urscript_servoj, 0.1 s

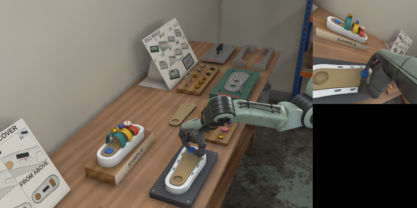R joints -59 22 88 -37 -99 67, 473 423 82, 0 -1 -100, 95 -32 0, 14, tips 23 33 129, 24 78 130, 8 54 76, -14 51 68. Torso joints 697. Base. Camera -125 1301 879, 57 -66 -49, -77 -64 -4
servoj([-1.0260, 0.3855, 1.5392, -0.6415, -1.7285, 1.1778])
rq_move(225)
set_thumb([0.023, 0.033, 0.129])
set_index([0.024, 0.078, 0.130])
set_middle([0.008, 0.054, 0.076])
set_ring([-0.014, 0.051, 0.068])
set_torso([0.697])
set_base([0.000, 0.000, 0.0000])

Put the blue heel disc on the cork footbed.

servoj([-1.0869, 0.4830, 1.3791, -0.6427, -1.7072, 1.2649])
rq_move(255)
set_thumb([0.023, 0.037, 0.126])
set_index([0.025, 0.073, 0.128])
set_middle([0.008, 0.053, 0.076])
set_base([0.000, 0.000, 0.0001])
